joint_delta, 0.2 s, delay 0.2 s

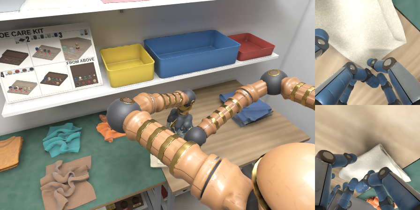R joints 2 83 -110 103 55 -83 37, 587 164 65, 42 -4 -91, 28 96 8, 40, tips 0 -47 179, -21 0 142, 0 13 179, -48 0 179. L joints 31 90 -112 96 75 -67 -32, 737 123 66, 19 5 -98, 20 98 9, 39, tips 0 12 179, -21 0 142, 0 -47 179, -48 0 179. Torso joints 344. Base. Camera 25 507 920, 72 -27 -64, -35 -94 1

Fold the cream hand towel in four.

R495485491485488507503501t500500500i500500501m500501500r500500500 L495487491489488508502499i500500500m500501500r500500500 T505 B500500500
